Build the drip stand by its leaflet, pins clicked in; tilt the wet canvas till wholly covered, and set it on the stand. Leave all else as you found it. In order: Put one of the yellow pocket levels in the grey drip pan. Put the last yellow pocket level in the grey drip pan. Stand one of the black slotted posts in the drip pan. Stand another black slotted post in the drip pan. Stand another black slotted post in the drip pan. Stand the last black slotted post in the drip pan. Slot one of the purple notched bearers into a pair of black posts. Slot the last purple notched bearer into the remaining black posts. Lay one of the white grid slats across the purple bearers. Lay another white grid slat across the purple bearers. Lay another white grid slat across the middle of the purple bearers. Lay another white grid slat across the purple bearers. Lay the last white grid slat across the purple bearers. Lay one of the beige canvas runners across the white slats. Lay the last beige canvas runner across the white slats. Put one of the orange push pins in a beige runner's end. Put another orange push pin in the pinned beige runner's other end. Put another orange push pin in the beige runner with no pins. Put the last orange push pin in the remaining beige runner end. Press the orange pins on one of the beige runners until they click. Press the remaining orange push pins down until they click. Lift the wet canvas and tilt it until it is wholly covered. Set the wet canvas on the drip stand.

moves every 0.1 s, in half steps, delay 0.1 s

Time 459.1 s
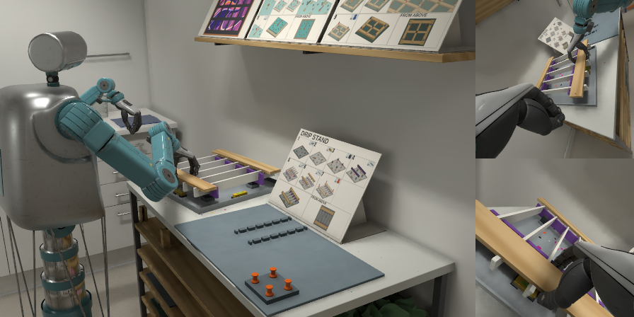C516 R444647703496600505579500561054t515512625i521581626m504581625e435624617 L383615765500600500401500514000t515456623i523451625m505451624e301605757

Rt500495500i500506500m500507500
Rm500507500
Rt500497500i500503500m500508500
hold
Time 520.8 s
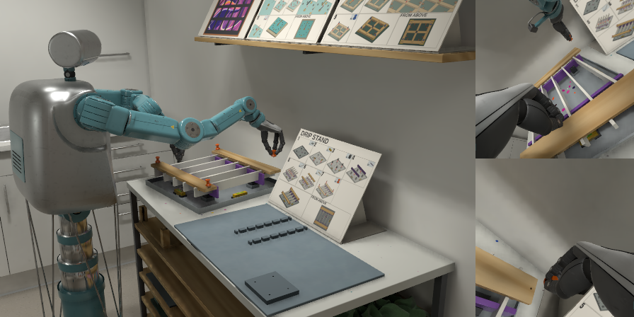C516 R531633716509599495592493538002t515535624i521550626m504554625e453596658 L439628707500600500426500433000t514457623i521450625m505451625e387580755

R500528500
R500514500
hold
hold
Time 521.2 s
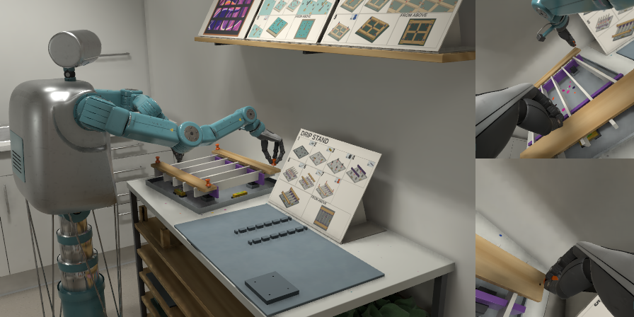C516 R531637716509599495592493538002t515535624i521550626m504554625e453598658 L439628707500600500426500433000t514457623i521450625m505451625e387580755

hold
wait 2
R500502503497500500500
R499504504493500499500
R499506507492500501500
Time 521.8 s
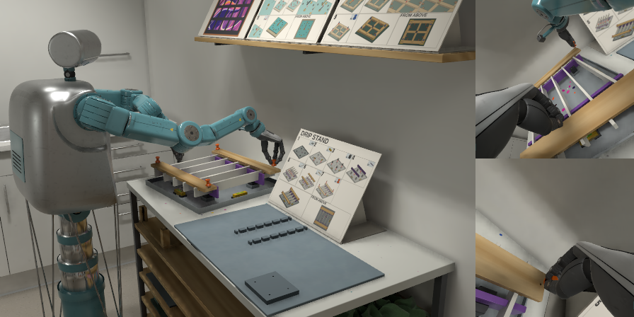C516 R531637716510599493592494538002t515535624i521550626m504554625e453597659 L439628707500600500426500433000t514457623i521450625m505451625e387580755

R500506506493500499500
R500506503496500499500
R499510502
R500512500
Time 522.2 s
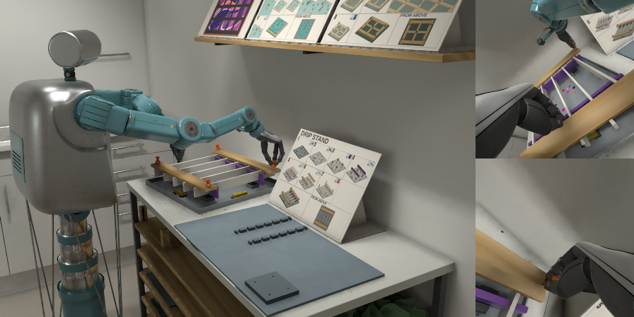C516 R531639717510599490592495538002t515535624i521550626m504554625e452595662 L439628707500600500426500433000t514457623i521450625m505451625e387580755

R500512500
R500510500
R500508500
hold
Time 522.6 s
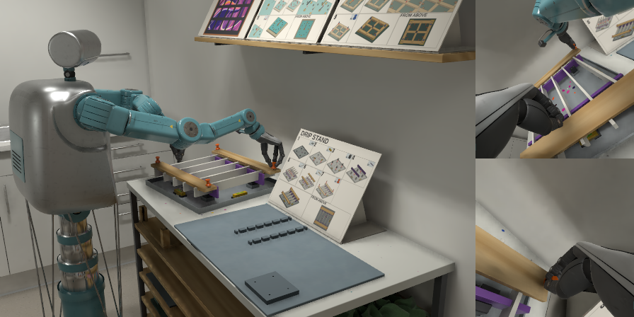C516 R531641717510599490592495538002t515535624i521550625m504554625e452595662 L439628707500600500426500433000t514457623i521450625m505451625e387580755

Rt500511497m501494497
Rt500512497i500495498m501493497
hold
Rt500512496
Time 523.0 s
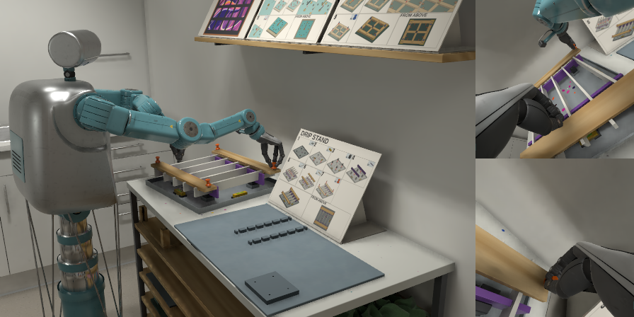C516 R531641717510599490592495538001t515536624i521549625m504554625e452595662 L439628707500600500426500433000t514457623i521450625m505451625e387580755

hold
Ri499496498m501492496
hold
hold
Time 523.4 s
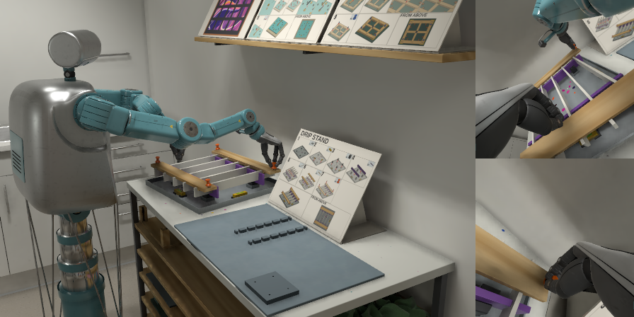C516 R531641717510599490592495538001t515536624i521550625m504554626e452595662 L439628707500600500426500433000t514457623i521450625m505451625e387580755

Rt500506498i500498499m500496498
Rt500500501i500499500m499500500
Rt500499500i500501500m500501500
Rt500499500i500502500m500502500
